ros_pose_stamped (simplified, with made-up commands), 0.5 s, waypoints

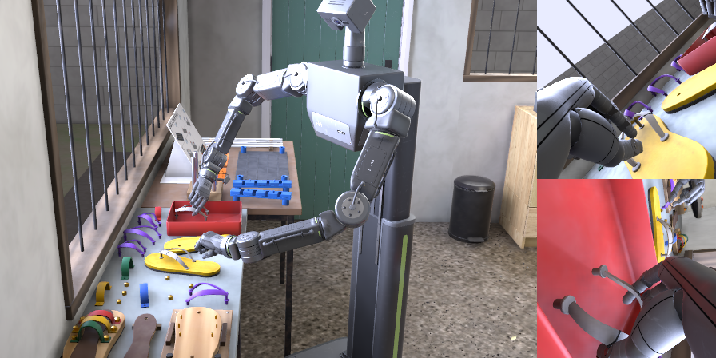R 420 -384 42, 50 -19 -85, 36 93 0, 32, tips 13 6 104, 13 64 103, 5 38 53, -9 35 47, -18 35 43. L 547 -28 61, 26 -56 -79, -32 72 -62, 0, tips 12 -32 104, 13 -47 105, 5 -37 62, -8 -34 55, -18 -33 50. Base. Camera 1231 1521 894, -47 -81 -34, -87 50 1
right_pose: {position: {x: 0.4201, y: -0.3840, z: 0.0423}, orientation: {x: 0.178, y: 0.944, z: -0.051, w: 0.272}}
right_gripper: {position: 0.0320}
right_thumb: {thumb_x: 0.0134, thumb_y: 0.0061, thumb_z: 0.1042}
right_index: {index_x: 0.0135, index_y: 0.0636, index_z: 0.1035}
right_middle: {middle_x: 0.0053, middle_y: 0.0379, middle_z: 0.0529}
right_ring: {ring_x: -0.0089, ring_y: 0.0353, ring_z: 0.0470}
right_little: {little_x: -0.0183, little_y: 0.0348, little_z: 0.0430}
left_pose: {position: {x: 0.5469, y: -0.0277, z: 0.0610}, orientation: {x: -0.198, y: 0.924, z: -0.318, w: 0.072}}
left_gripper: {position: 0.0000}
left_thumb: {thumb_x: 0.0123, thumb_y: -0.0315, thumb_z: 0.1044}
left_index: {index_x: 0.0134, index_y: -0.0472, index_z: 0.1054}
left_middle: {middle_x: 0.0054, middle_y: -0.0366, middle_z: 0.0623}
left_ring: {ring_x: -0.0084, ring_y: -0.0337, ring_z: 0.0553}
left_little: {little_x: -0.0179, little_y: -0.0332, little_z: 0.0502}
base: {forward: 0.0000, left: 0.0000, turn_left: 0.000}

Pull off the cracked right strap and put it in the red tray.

right_pose: {position: {x: 0.4189, y: -0.3829, z: 0.0296}, orientation: {x: 0.179, y: 0.944, z: -0.052, w: 0.273}}
right_gripper: {position: 0.0170}
right_thumb: {thumb_x: 0.0181, thumb_y: 0.0444, thumb_z: 0.0951}
right_index: {index_x: 0.0180, index_y: 0.0277, index_z: 0.0914}
right_middle: {middle_x: 0.0053, middle_y: 0.0374, middle_z: 0.0535}
right_ring: {ring_x: -0.0089, ring_y: 0.0363, ring_z: 0.0470}
right_little: {little_x: -0.0179, little_y: 0.0344, little_z: 0.0438}
left_pose: {position: {x: 0.5562, y: -0.0312, z: 0.0585}, orientation: {x: -0.193, y: 0.926, z: -0.317, w: 0.071}}
left_thumb: {thumb_x: 0.0122, thumb_y: -0.0312, thumb_z: 0.1043}
left_index: {index_x: 0.0134, index_y: -0.0475, index_z: 0.1055}
left_middle: {middle_x: 0.0054, middle_y: -0.0366, middle_z: 0.0624}
left_ring: {ring_x: -0.0085, ring_y: -0.0335, ring_z: 0.0561}
left_little: {little_x: -0.0177, little_y: -0.0332, little_z: 0.0505}
base: {forward: -0.0001, left: 0.0000, turn_left: 0.000}
